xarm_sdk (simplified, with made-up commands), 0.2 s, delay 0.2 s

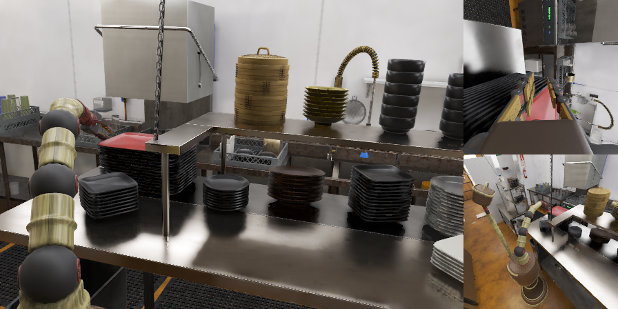R 990 247 207, 82 -15 -56, 55 -11 83, 28. Camera -683 -453 643, 96 7 -28, 9 -100 4
arm.set_servo_cartesian([990.2, 247.0, 206.8, 123.9, -0.4, 79.1])
arm.set_gripper_position(180)

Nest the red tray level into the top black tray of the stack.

arm.set_servo_cartesian([986.7, 251.4, 218.2, 124.0, -0.3, 79.1])
